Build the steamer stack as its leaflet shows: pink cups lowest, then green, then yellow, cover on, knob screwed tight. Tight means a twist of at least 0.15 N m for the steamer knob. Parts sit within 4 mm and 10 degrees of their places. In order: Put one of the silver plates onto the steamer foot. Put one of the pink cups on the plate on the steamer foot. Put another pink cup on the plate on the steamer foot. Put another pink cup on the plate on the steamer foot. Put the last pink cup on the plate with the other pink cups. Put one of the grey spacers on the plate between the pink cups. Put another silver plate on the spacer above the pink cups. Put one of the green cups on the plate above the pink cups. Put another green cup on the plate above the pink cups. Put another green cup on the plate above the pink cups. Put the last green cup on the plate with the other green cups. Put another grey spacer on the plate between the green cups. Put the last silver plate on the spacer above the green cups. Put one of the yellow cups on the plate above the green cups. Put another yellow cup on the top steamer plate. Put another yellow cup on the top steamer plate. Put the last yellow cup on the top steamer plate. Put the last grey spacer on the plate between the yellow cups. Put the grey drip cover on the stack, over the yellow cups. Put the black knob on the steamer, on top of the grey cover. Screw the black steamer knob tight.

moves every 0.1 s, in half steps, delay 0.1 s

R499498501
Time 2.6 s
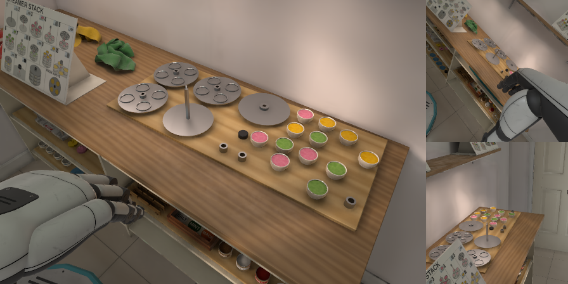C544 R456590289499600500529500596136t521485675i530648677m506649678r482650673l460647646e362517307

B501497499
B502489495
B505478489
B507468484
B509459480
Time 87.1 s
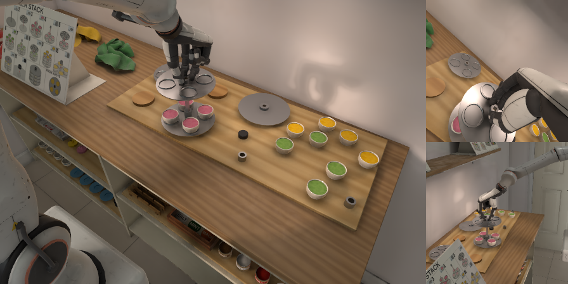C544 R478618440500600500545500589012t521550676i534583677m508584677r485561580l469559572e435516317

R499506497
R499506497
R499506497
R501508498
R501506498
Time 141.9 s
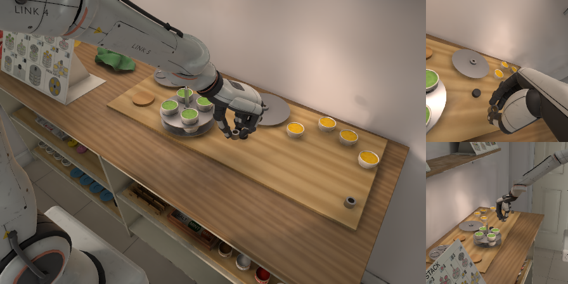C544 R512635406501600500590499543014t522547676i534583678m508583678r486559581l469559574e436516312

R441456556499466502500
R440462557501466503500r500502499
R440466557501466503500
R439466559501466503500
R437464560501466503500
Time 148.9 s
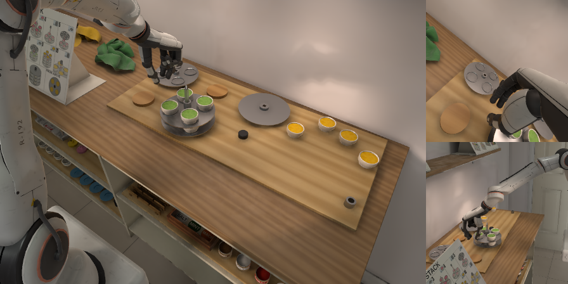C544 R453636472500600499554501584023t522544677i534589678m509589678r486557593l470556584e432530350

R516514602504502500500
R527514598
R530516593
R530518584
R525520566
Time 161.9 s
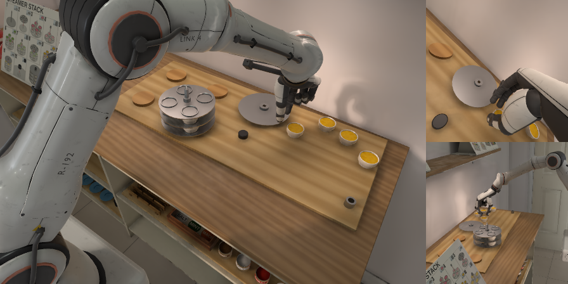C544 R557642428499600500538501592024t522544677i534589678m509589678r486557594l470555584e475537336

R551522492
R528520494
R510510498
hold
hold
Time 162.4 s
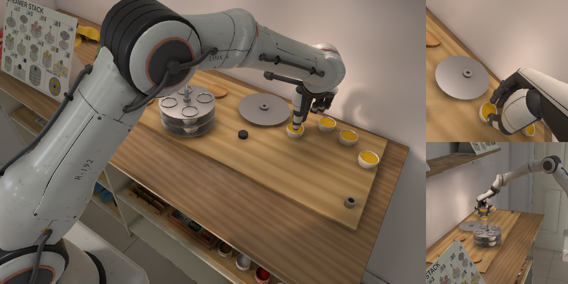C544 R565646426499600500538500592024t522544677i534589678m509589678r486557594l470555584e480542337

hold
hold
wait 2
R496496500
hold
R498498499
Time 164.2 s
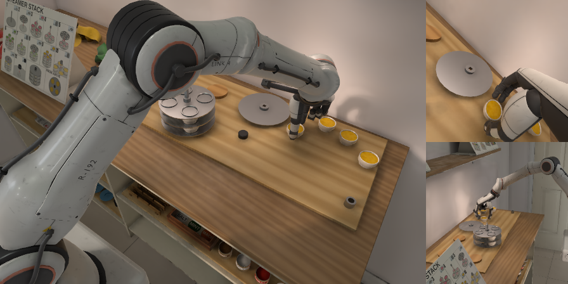C544 R565654427500600500538500592060t522525677i534607678m509607678r486557594l470555584e482544339

R498514499
hold
hold
R499498497
hold
hold
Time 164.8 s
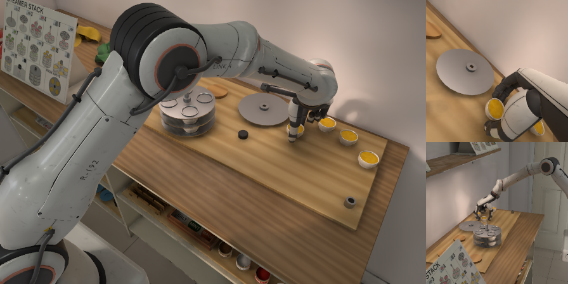C544 R565656427500600500539500592060t522525677i534607678m509607678r486557594l470555584e482545339

hold
Rt500506500i500494500m500496500
hold
Rt500506500i500494500m500496500
Rt500504500i500494500m500496500
Rt500499500i500499500m500496501
Rm500496501
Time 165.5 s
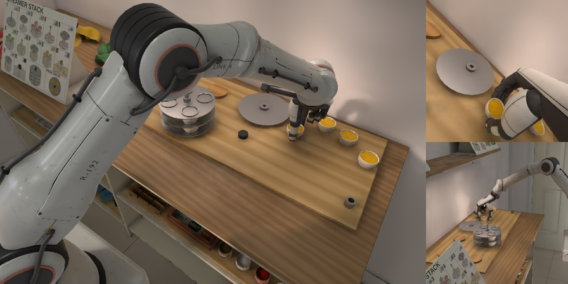C544 R565656427500600500539500592048t522531677i534600679m509601678r486557594l470555584e482545339

R498498499t500504499i500497499m500500499
Rt500511498i499493499m500498498r500500497l500501498
Rt501516497i499491498m500496498r500500496l501500496
Rt501516497m500494498r500500496l501501496
R496490498t502515497i499491498r500500496l501501496
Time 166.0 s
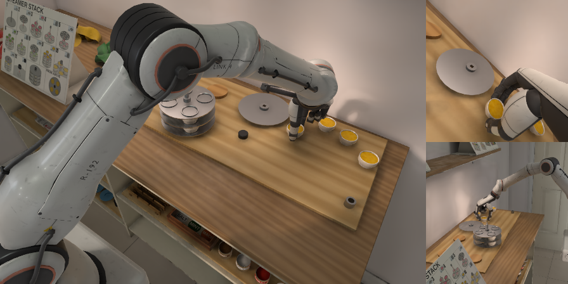C544 R565656427500600500539500592046t521532676i534599678m509600677r486557591l470556582e482545339

R492478498r500500496l501501496
R477464502r500501496
R455456505r500501496l500501497
R432452506r500501496l500501497
R416452507
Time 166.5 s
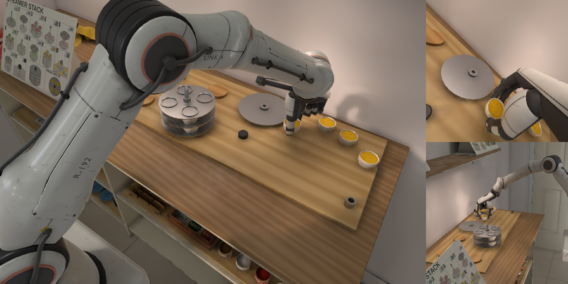C544 R558648427500600500539500592046t521533676i534599678m509600677r486558584l470558576e475537336

R409452508r500501497l500501497
R404452508
R404454508r499502498l500501498
R404454508
R406456509
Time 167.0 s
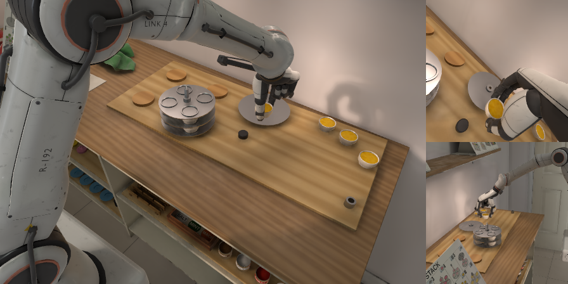C544 R532636430501600500539499592046t521533676i534599678m509600677r486560580l469559572e457525329

R406454509r500502499
R404454508
R404454508
R404454508
R404452508
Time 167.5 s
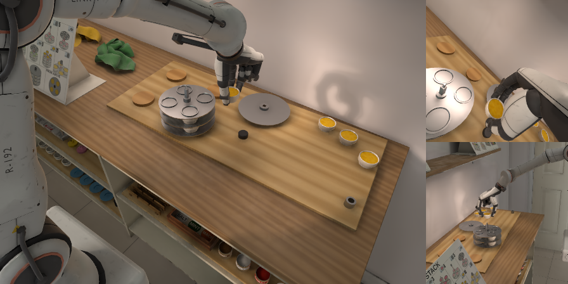C544 R507624433501600500539499592046t521533676i534599678m509600677r486561580l469559572e443518320

R404452508
R404454508
R406460509
R404470508
R411488509
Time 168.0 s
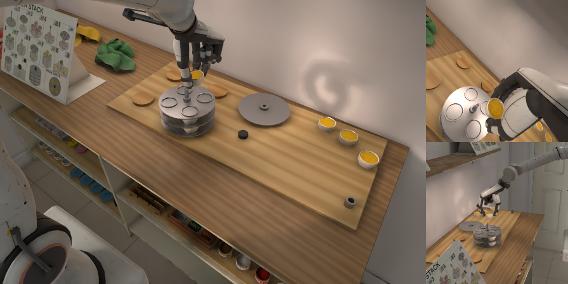C544 R481612435501600500539499592046t521533676i534599678m509600677r486561580l469559572e433515311

R423512506
R446538505
R467560504501500503500
R484560501t503515497
R494546499
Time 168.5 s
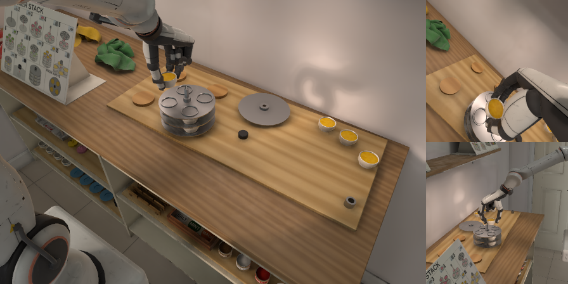C544 R465621437500600500539500592046t521533676i534599678m509600677r486561580l469559572e432516313

R499526497
hold
hold
R501498498
hold
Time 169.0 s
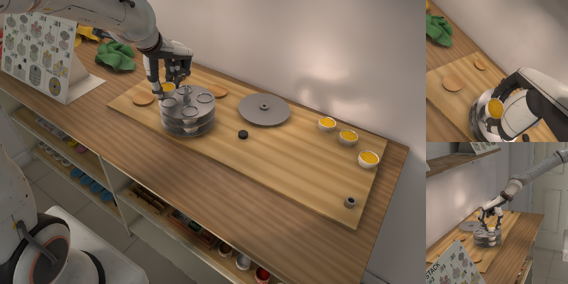C544 R464626437500600500538500592046t522533676i534599678m509600677r486561580l469559572e433516314

R501504498
R502512496
R502520496
R502522496
R502522496
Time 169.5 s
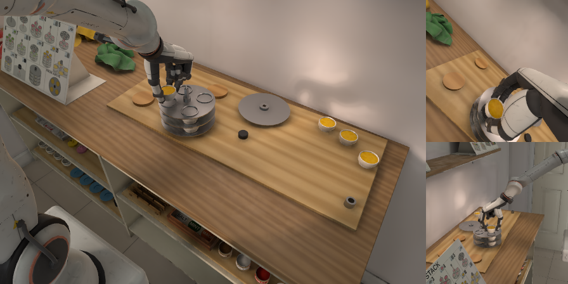C544 R464631437500600500538500592046t522533676i534599678m509600677r486561580l469559572e433516316

R502518496
R501512498
hold
hold
R500498496
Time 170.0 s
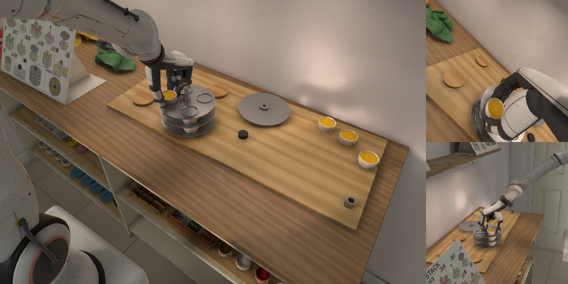C544 R464634437500600500539500592046t522533676i534599678m509600677r486561580l469559572e434517318

hold
R501498498t500507499i499495499m500497499
Rt500501500i500499500m500499500
Rt500499500i500501500m500501500
Rt500499500i500502500m500502500
Rt500499500i500502500m500503500
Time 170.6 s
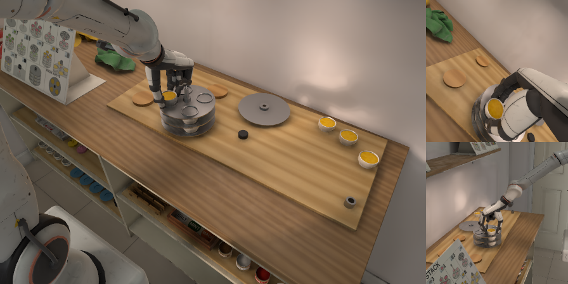C544 R464634437500600500538500592049t522530677i534601678m509601677r486561580l469559572e434517318

Rt500498500i500503500m500503500
Rt500495500i500506500m500505500r500497504l501498505
Rt500496500r500498504l500498504
Rr500497509l501498508
Rm500501501l500499505
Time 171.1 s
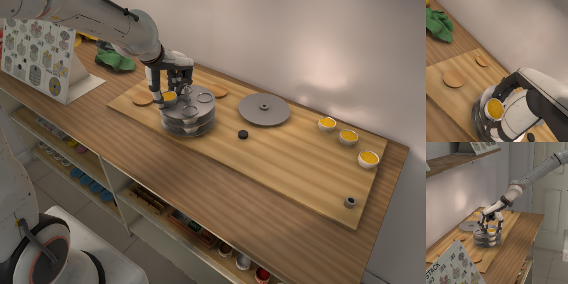C544 R464634437500600500538500592060t522526677i534607678m509607677r486559585l469557577e434517318

R501488498r500500505
R501470498r500500503l500500502
R510452498r500500503l501500502
R523438503i499500500r500500503l501500502
R545440509500502500500t499500500r500499502l501500502
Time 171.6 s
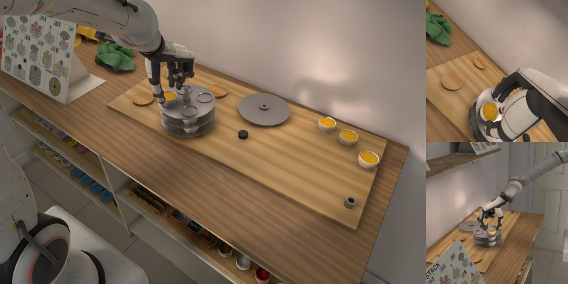C544 R467625437500600501539499592060t522526677i534608678m509607678r486558592l470556582e433516314

R571458515
R589484518500504500500l500499502
R602504519500506500500
R603514513500506500500
R606518506501506498500
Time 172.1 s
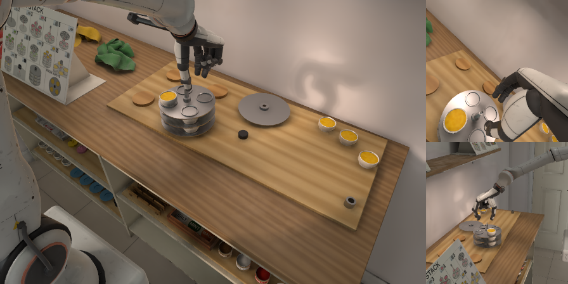C544 R491621442499600500542501591061t521526677i533608678m509607678r486557593l469555585e440519323

R606518497501506498500
R606518490501506498500
R606518484504506497500
R605518477504508497500
R605520472501508498500
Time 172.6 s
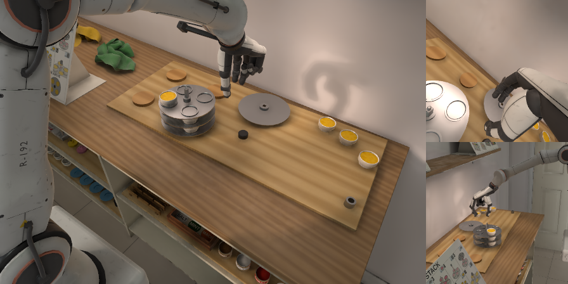C544 R520626440499600500547500588061t521526677i533608678m509607678r486557593l469555585e452524330

R605520474501508498500
R603518473501508498500
R601518472501508498500
R601518472502506496500
R603518473501506498500
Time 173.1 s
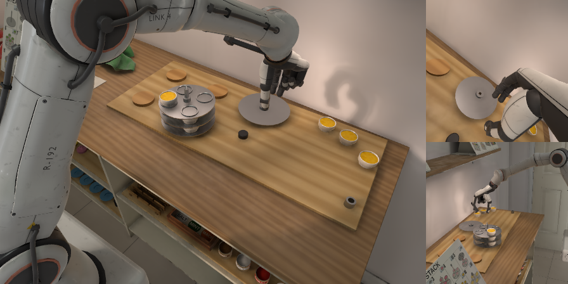C544 R546631434499600500552500585061t521526677i533608678m509607678r486557593l469555585e463529334

R602518475499508497500
R600518474499508497500
R598518473502506496500
R603518473502506496500
R603518473501506498500
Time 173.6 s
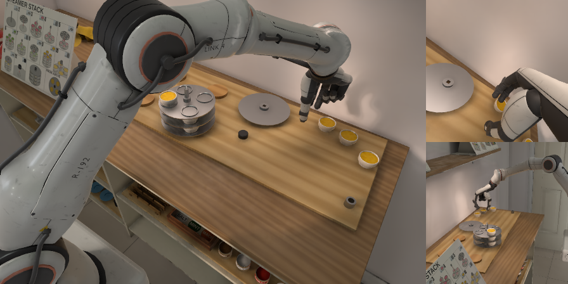C544 R577637426499600500557501582061t521526677i533608678m509607678r486557593l469555585e482544338

R602520475501506498500
R595522476502506496500
R587524478502504496500
R566522484
R541522489501502498500
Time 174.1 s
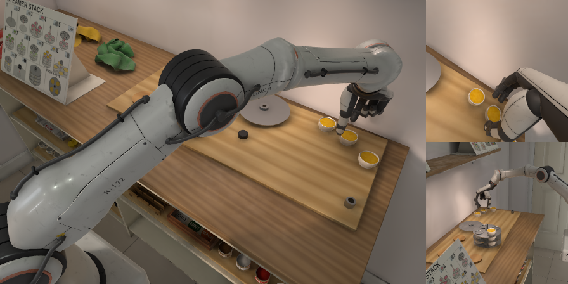C544 R602644420499600500560501580061t521526677i533608678m509607678r486557593l469555585e498564339

R518516495
hold
hold
hold
hold
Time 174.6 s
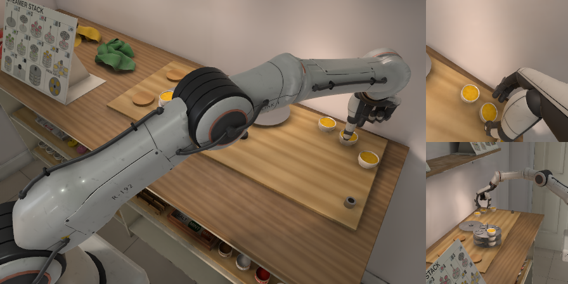C544 R604646419499600500561500579061t521526677i533608678m509607678r486557593l469555585e499567339

R498508499
R498520499
R498532499
R500532500501500498500
R498528499
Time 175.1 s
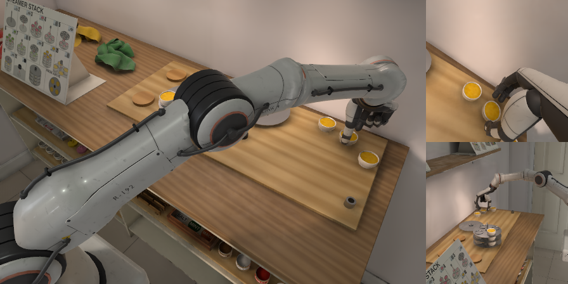C544 R605653419500600500561500579061t521526677i533608678m509607678r486557593l469555585e500569340

R498518499
R498508499
hold
hold
hold
Rt500505500i500495500m500494500
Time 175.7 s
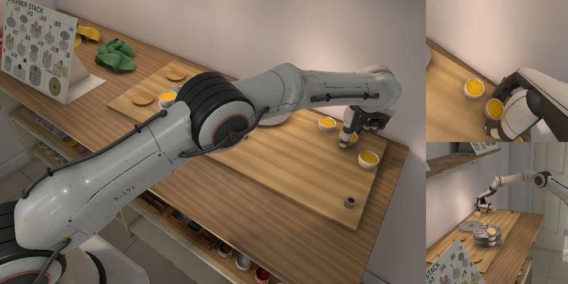C544 R605656419500600500561500579061t521526677i533608678m509607678r486557593l469555585e500569340

hold
Rt500505500i500495500m500494500
Rt500504500i500494500m500494500
Rt500498500m500494500
Rt500498500i500498500m500499500
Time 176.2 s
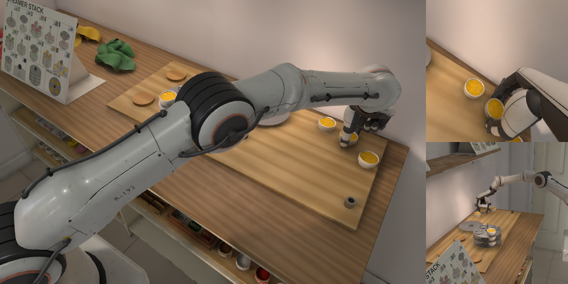C544 R605656419500600500561499579049t521529677i533600678m509599679r486557593l469555585e500569340

Rt501507499i500498499m500498499l501500499
Rt501515498i500496499m500496498r500500496l501501496
Rt501518497i499494499m499494498
Rt501515497i499493498r500500496l501501496
R498488499t501516497i499491498m500492497r500500496l501501496
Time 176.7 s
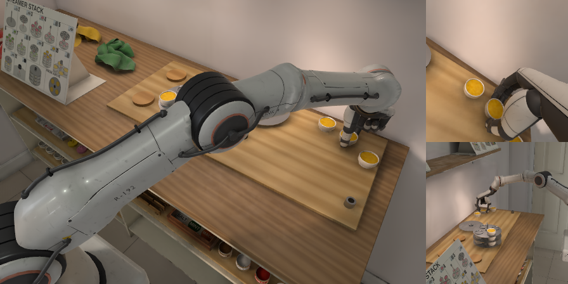C544 R605656419500600500561500579046t521532676i533599678m509599678r486557589l470556581e500569340

R496472498t501515497r500500496
R487450500r500501496l500501497
R471432504r500501496l500501497
R451428509
R428436514t501516497m499492498r499501496l500501497
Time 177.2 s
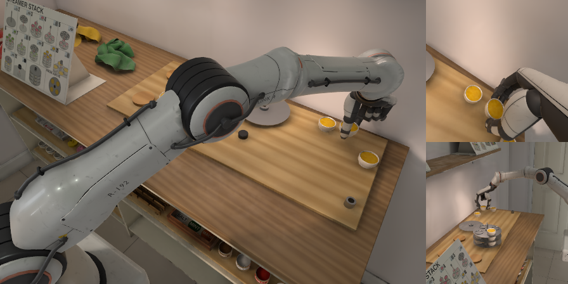C544 R599643420501600501561499579046t521532677i534599678m509599678r487558583l470558575e495559338

R412452519
R405466520
R398476521r500502499l500501499
R396482520
R396484520
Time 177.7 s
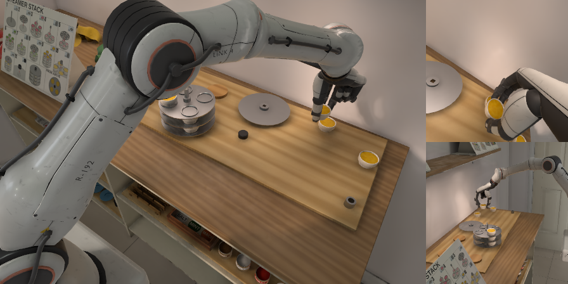C544 R576634425501600501561498579046t521532677i534599678m509598678r486559580l469559573e481542337

R398486521r499502499
R398486521
R398486521
R401484520
R399484519
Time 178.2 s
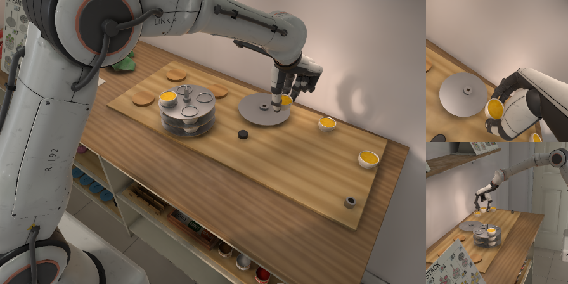C544 R546630432501600501561498579046t521532677i534599678m509598678r485561579l469560573e462528333

R399484519
R398484521
R401486520
R402486518
R399486519
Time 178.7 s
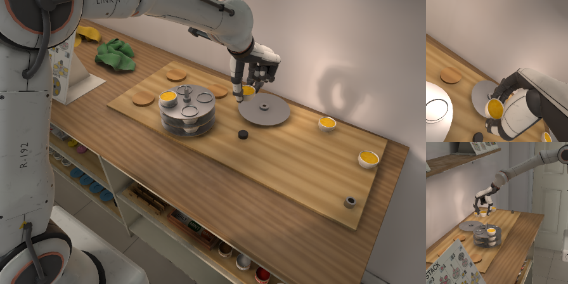C544 R518626437501600501561499579046t521532677i534599678m509598678r485561579l469560573e448522328

R401486520
R405490520
R414496515
R435502510
R456508507
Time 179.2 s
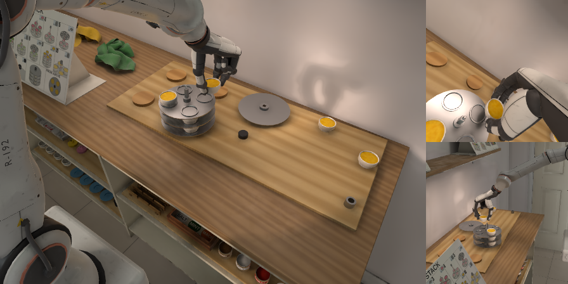C544 R495625442501600500561499579046t521532677i534599678m509598678r485561579l469560573e440519325

R476508504
hold
hold
hold
hold
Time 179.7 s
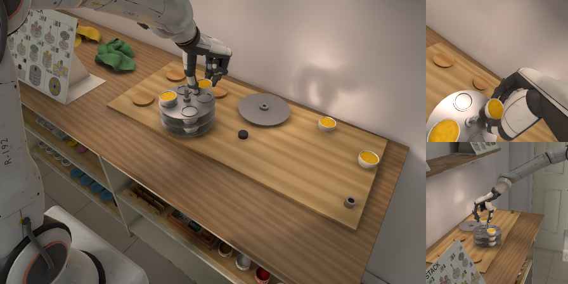C544 R492626443500600500561500580046t521532677i534599678m509598678r485561579l469560573e440519326

hold
R502500496
hold
R502498496
hold
hold
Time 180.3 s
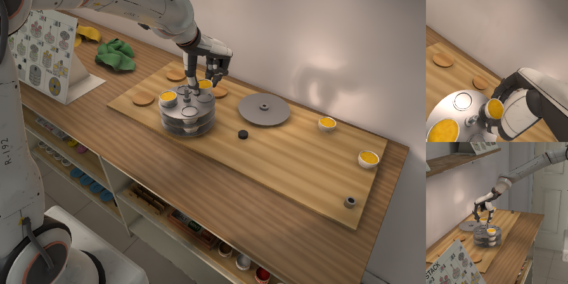C544 R492627443500600500561500580046t521532677i534599678m509598678r485561579l469560573e440519326

R501510498
R502524501
R503530499
R501526498
R499514497
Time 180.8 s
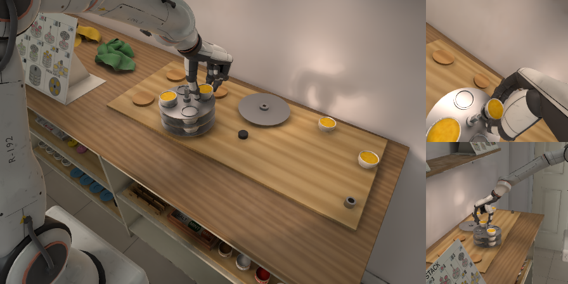C544 R492633443500600500560500580046t521532677i534599678m509598678r485561579l469560573e441520329

hold
hold
Rt501512498i499494499m500495499
Rt500504500i500498500m500498500
Rt500499500i500501500m500501500
Rt500499500i500501500
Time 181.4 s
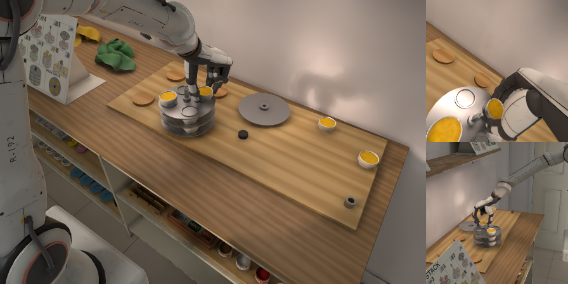C544 R492633443500600500561500580047t521531677i534599678m509599678r485561579l469560573e441520329

Rt500499500i500502500m500502500
Rt500498500i500502500m500502500
Rt500495500i500506500m500507500r500499502l500499502
Rl500500504
Rt501498500i500504500r500497508l500498505
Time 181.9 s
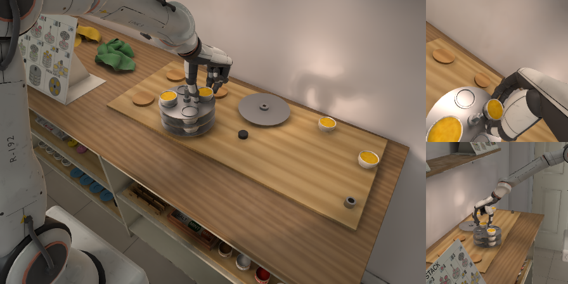C544 R492633443500600500561500580057t521526677i534604678m509605678r486560581l468559574e441520329

Rr500498506l502497508
R501496498i500501500
R502480496r500500503l501498504
R508462493500502500500r500500503l500500502
R530454484500504500500r500500503l500500502
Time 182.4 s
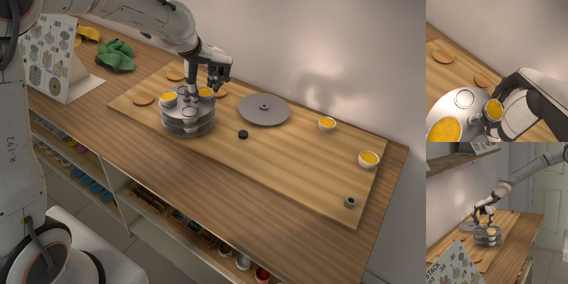C544 R492632443500600500561500580061t522525677i534607678m509607678r486558588l470556582e441520328

R557460475500506500500r500500503l501500502
R581478467499510502500r500500503
R596494460500514500500
R602506457500516500500
R602512457500516500500
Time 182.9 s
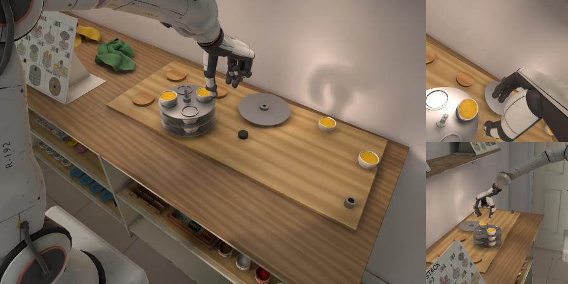C544 R509624437500600500567500575061t522525677i534607678m509607678r486558593l470556585e444520325

R601518459501518498500
R601518459499520497500
R601516459499520497500
R601516459499520497500
R602516457499522497500
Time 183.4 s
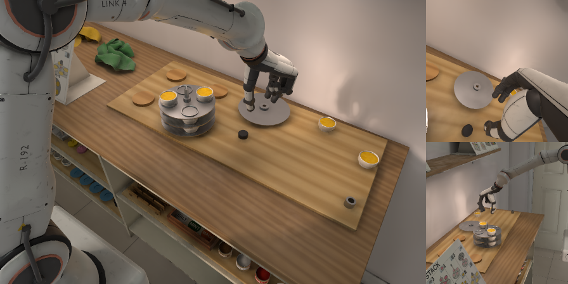C544 R540629424499600500580501561061t522525677i534607678m509607678r486558593l470556585e456524329

R599516458501522498500
R598516460502520496500
R598516460500520496500
R600516460499520497500
R601516459499520497500
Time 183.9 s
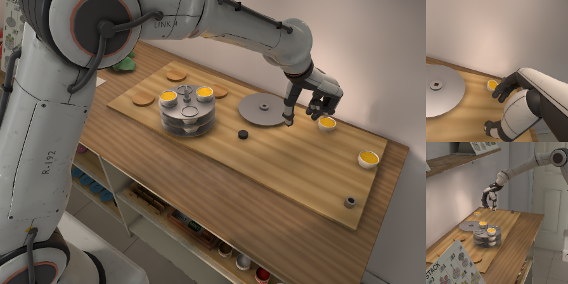C544 R568634413499600500590501544061t522525677i534607678m509607678r486558593l470556585e469531332

R602516457500520496500
R601516459500520496500
R600518460500518496500
R597520461499516497500
R589522464499512497500
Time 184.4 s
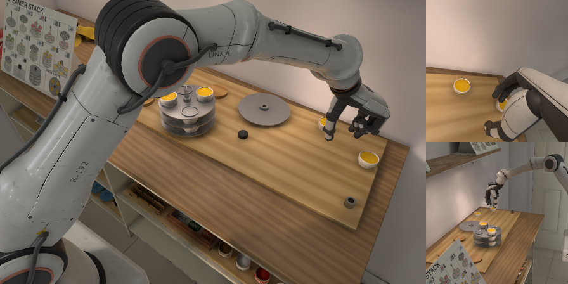C544 R593639403499600500596501529061t522525677i534607678m509607678r486558593l470556585e482541334

R580522469500510496500
R555522478500506496500
R530520488
R512512495
hold
